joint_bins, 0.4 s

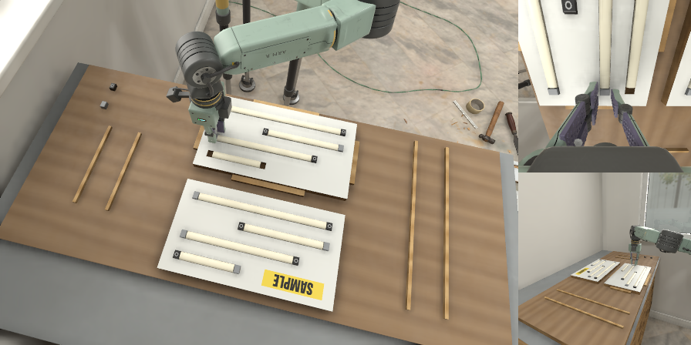R joints -68 103 82 119 74 91 33, 640 46 65, 0 0 -100, 100 8 0, 21. Torso joints 591. Base. Camera 971 246 737, -36 -9 -93, -31 95 3

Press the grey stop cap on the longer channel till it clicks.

128 128 128 128 128 128 128 1 128 128 128 128
